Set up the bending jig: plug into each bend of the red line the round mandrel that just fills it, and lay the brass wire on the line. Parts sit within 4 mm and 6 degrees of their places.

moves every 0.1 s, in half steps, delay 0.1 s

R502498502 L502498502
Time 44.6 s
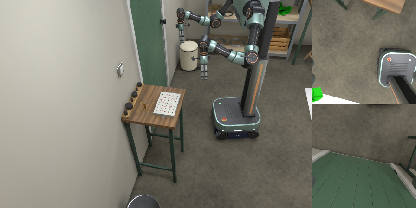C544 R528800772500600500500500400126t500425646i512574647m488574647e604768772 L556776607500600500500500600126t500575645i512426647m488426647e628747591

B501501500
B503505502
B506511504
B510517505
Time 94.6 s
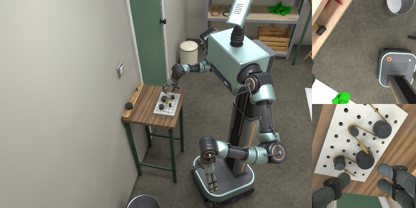C544 R494805594471593523406477474035t500473645i512526646m488526646e575772623 L533776403500600500466500594126t500575645i512426647m488426647e606747413

hold
hold
hold
hold
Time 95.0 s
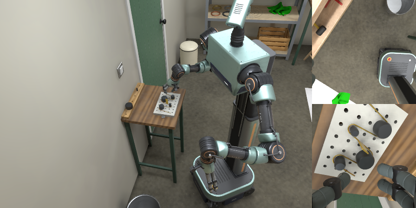C544 R494805594471593523406477474035t500473645i512526646m488526646e575772623 L533776403500600500466500594126t500575645i512426647m488426647e606747413

done
